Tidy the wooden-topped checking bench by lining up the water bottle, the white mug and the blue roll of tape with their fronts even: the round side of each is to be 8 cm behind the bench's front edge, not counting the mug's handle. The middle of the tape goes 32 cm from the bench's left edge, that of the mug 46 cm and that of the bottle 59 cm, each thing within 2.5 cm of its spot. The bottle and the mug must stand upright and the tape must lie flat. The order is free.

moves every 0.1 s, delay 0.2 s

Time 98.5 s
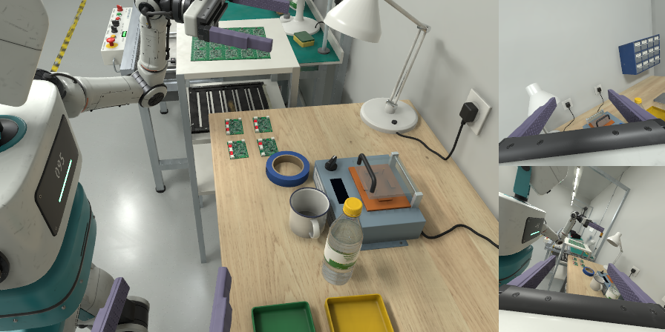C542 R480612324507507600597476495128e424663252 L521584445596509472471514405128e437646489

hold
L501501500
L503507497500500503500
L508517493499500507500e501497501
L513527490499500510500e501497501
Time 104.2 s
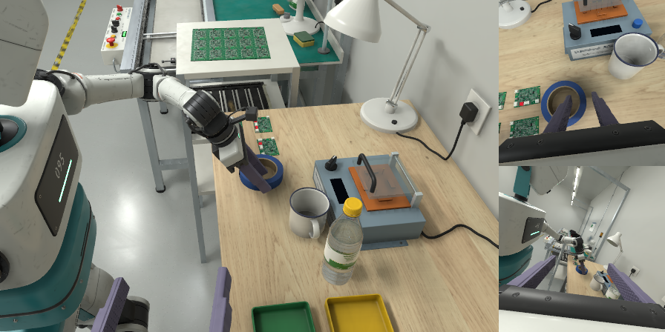C542 R480612324507507600597476495128e424663252 L516679432552585506510500401049e441643489

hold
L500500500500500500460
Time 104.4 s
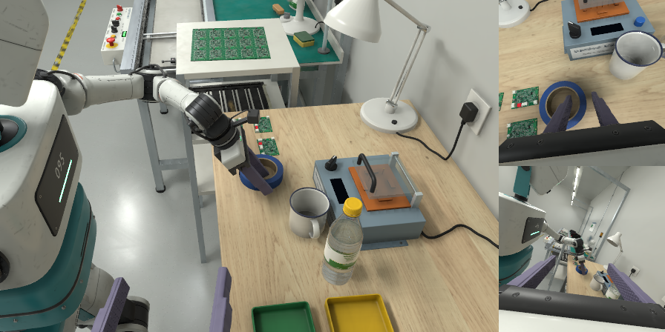C542 R480612324507507600597476495128e424663252 L516680433552585506511500401049e441643489

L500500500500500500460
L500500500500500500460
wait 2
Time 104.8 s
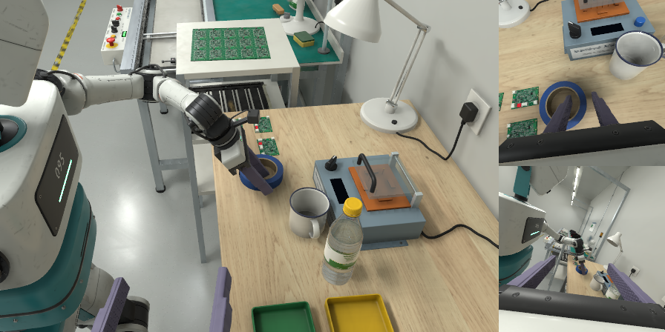C542 R480612324507507600597476495128e424663252 L516680433552585506510500401049e440643489

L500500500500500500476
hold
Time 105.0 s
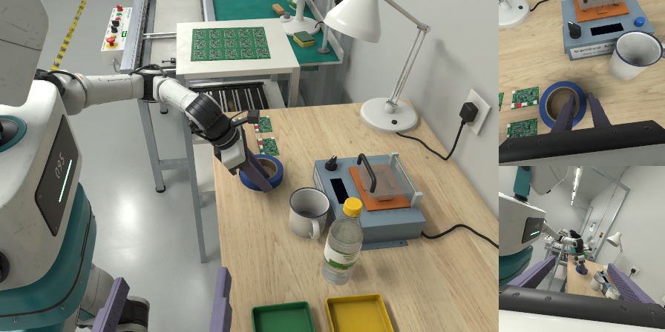C542 R480612324507507600597476495128e424663252 L516680433552585505510500401020e440643489

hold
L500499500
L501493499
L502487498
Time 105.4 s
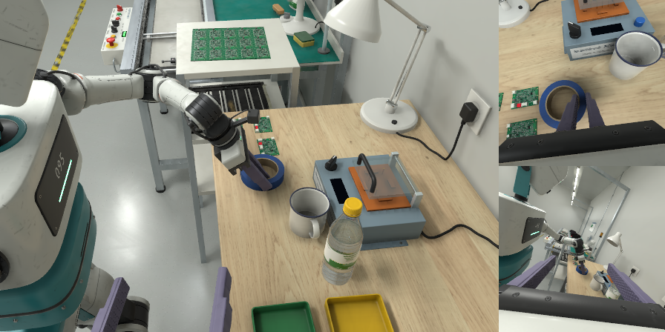C542 R480612324507507600597476495128e424663252 L516680433552585505510500401020e440643489

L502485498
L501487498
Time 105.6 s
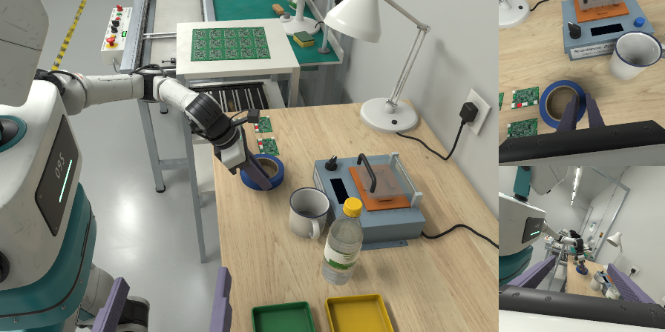C542 R480612324507507600597476495128e424663252 L517677432552585505510500401020e442642488

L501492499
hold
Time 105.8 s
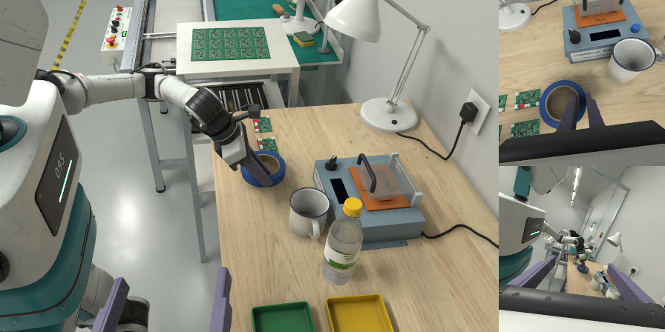C542 R480612324507507600597476495128e424663252 L517675432552585505511500401020e443641488

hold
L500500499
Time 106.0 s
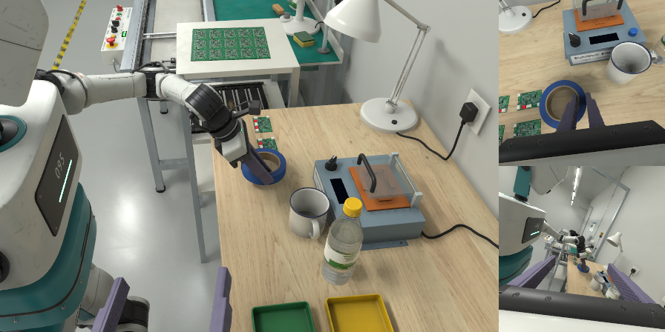C542 R480612324507507600597476495128e424663252 L517674432552585505511500401020e443641487

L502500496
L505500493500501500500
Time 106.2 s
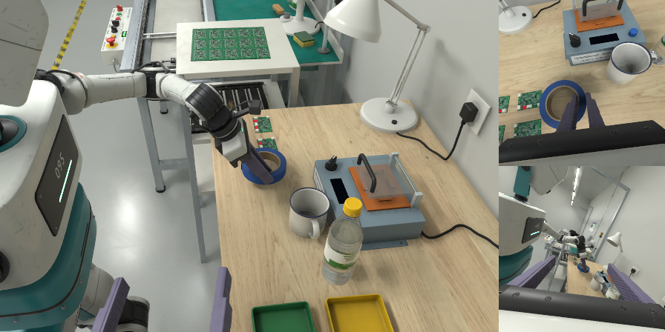C542 R480612324507507600597476495128e424663252 L517674432552585505510500401020e443641487

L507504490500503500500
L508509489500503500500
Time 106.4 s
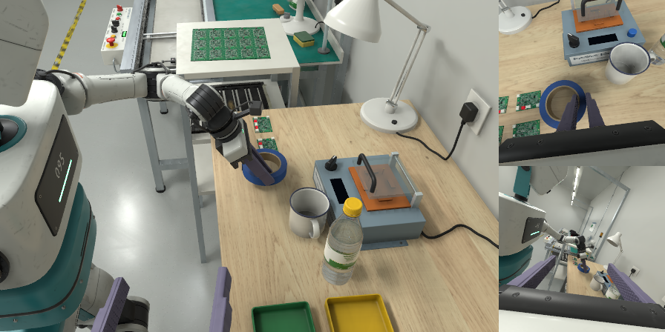C542 R480612324507507600597476495128e424663252 L519674429552585505509500400020e445641486

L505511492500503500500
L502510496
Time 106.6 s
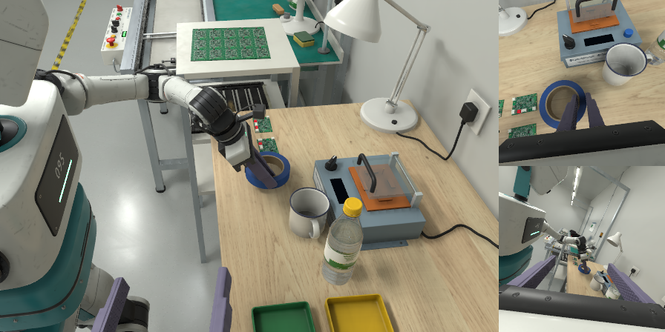C542 R480612324507507600597476495128e424663252 L520676427552586504507500400020e446642485

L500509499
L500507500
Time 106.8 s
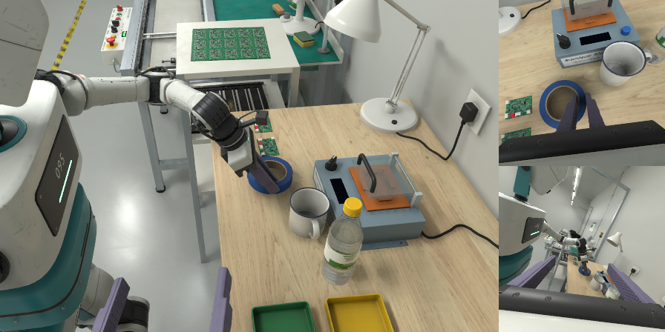C542 R480612324507507600597476495128e424663252 L520679426552586503506500400020e446643484

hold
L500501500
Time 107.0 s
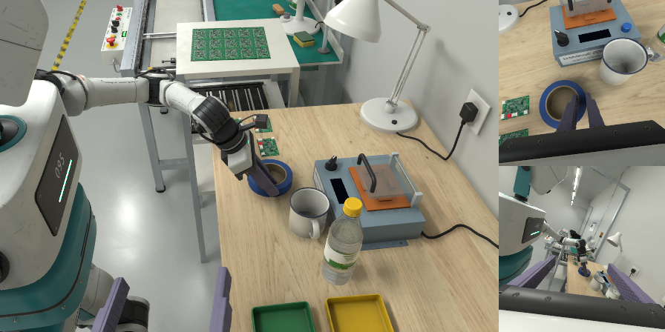C542 R480612324507507600597476495128e424663252 L521680426552585503506500400020e445643484

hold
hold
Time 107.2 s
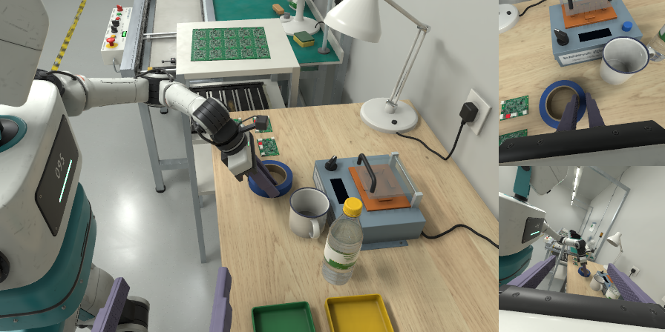C542 R480612324507507600597476495128e424663252 L521680426552585503506500400020e445644484

L500500500500500500524
hold
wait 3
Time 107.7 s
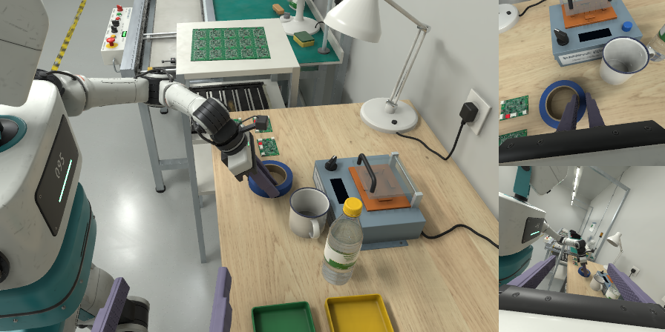C542 R480612324507507600597476495128e424663252 L521680426552585503506500400032e445644484

hold
L498497500
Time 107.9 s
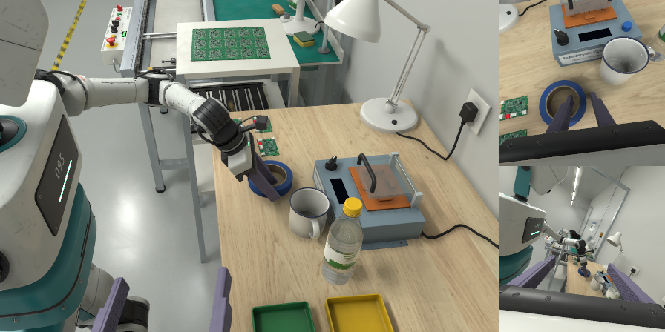C542 R480612324507507600597476495128e424663252 L521680427552585503506500400044e445644484

L496492500
L494485499500501500500
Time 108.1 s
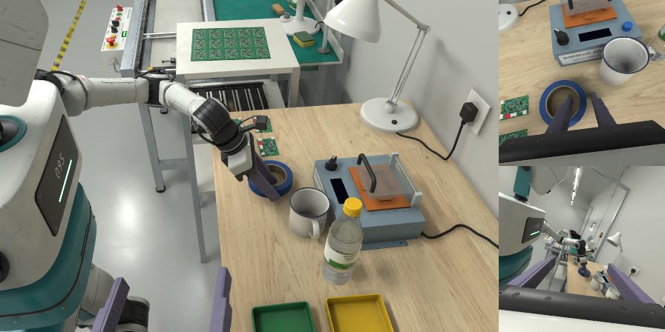C542 R480612324507507600597476495128e424663252 L520679426552585503506500400044e445643484

L493477497500503500500
L495470492500507500521
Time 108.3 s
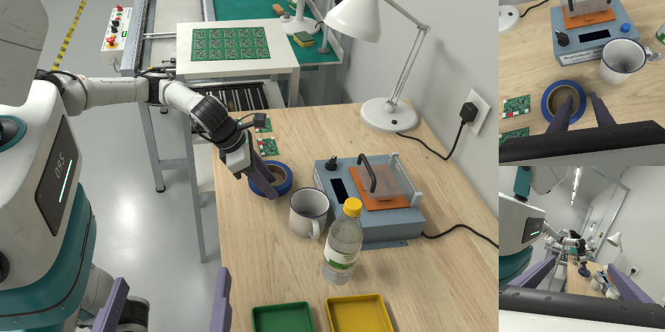C542 R480612324507507600597476495128e424663252 L519677426552585502505500400044e445642485

L501465486500512500500
L508468480500515500540
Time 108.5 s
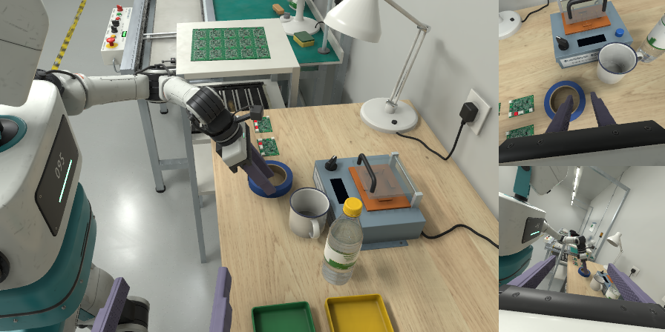C542 R480612324507507600597476495128e424663252 L518668424552585498497500400044e447640485

L514474476500516499500
L518483474500516499532
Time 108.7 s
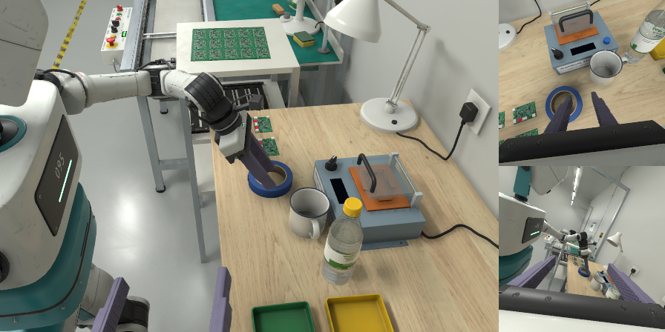C542 R480612324507507600597476495128e424663252 L520661419552585492485500401080e450636484

L521491472500515499500
L519497474500512499500
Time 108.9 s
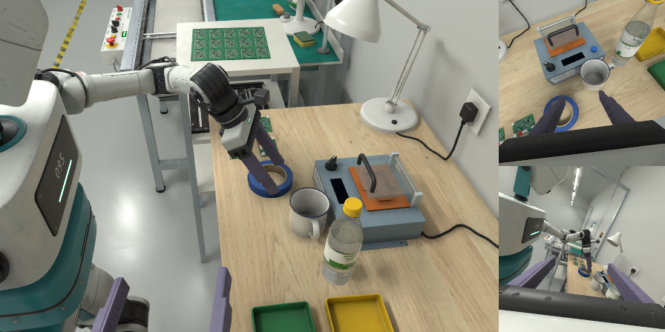C542 R480612324507507600597476495128e424663252 L523658415551585488476500403102e453634480

L513501482500508500500
L507501490
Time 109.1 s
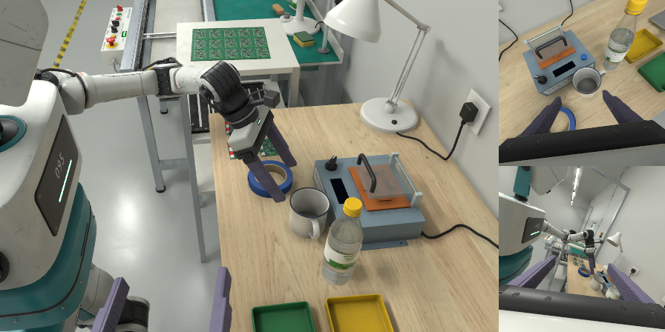C542 R480612324507507600597476495128e424663252 L528658409550585483467500406101e456633477

L503500497499501499500
hold
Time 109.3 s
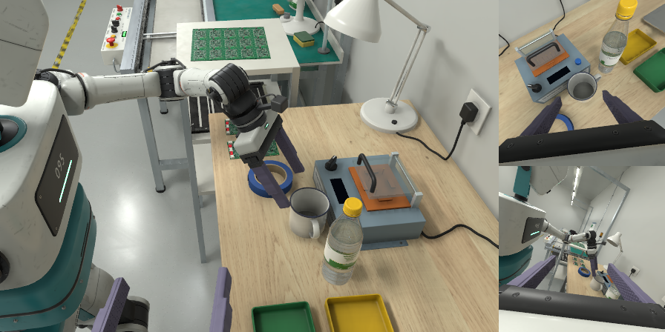C542 R480612324507507600597476495128e424663252 L529658406549585481464500407101e458633475

hold
hold
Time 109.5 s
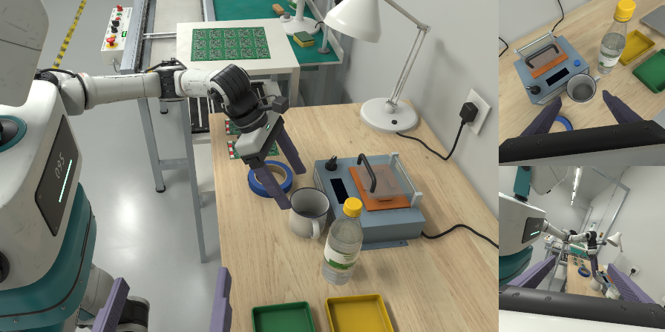C542 R480612324507507600597476495128e424663252 L529658406550584480463500407101e458633475

L503506498
L507514497
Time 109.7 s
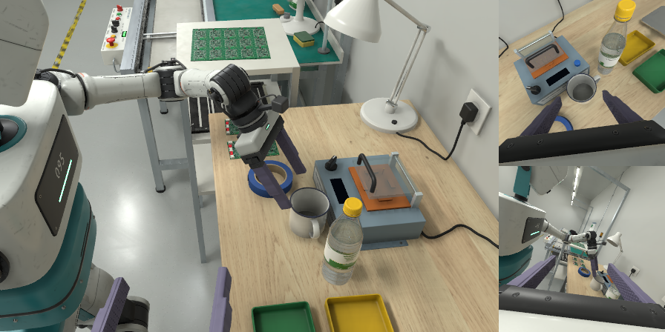C542 R480612324507507600597476495128e424663252 L530658406550584480464500407101e457634475

L511525495
L515532494
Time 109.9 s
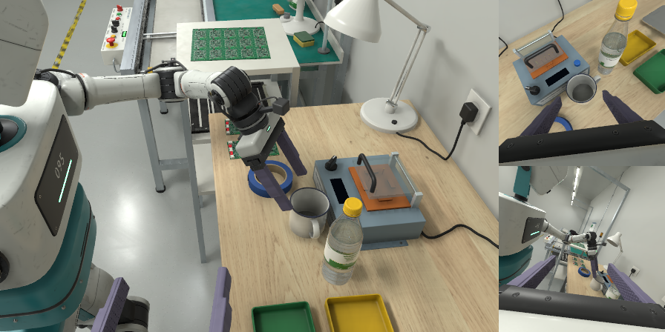C542 R480612324507507600597476495128e424663252 L532662405550584480464500407101e458635474

L514530495
L512524495
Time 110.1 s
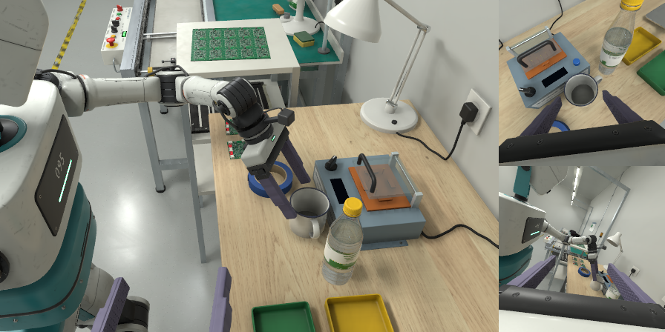C542 R480612324507507600597476495128e424663252 L535670404550585480464500407101e458638473

L509518496
L506513498
